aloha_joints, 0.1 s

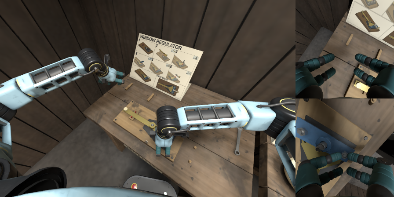R joints 80 23 -100 122 -106 83 93, 303 -19 843, 0 -1 -100, -99 -13 0, 10, tips 19 -14 111, 19 12 110, -19 11 109, -19 -12 109. L joints 69 63 -70 109 -118 72 -39, 562 267 945, 49 -4 -87, 6 -99 8, 40, tips 19 28 112, 19 -28 112, -19 -28 112, -19 28 112. Torso joints 674. Base. Camera 129 14 1369, 62 10 -77, 17 -99 0
[1.211, 1.092, -1.222, 1.899, -2.056, 1.252, -0.675, 0.36, 0.019, 0.028, 0.112, 0.019, -0.028, 0.112, -0.019, -0.028, 0.112, -0.019, 0.028, 0.112, 1.389, 0.409, -1.754, 2.129, -1.853, 1.453, 1.619, 0.09, 0.019, -0.014, 0.111, 0.019, 0.012, 0.110, -0.019, 0.011, 0.109, -0.019, -0.012, 0.109, 0.674, 0.000, 0.000, 0.000]

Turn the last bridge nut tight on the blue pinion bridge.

[1.211, 1.094, -1.221, 1.901, -2.056, 1.252, -0.674, 0.36, 0.019, 0.029, 0.112, 0.019, -0.028, 0.113, -0.019, -0.029, 0.113, -0.019, 0.029, 0.112, 1.406, 0.420, -1.750, 2.152, -1.836, 1.449, 1.488, 0.06, 0.019, -0.013, 0.111, 0.019, 0.011, 0.111, -0.019, 0.011, 0.109, -0.019, -0.012, 0.109, 0.674, 0.000, 0.000, 0.001]
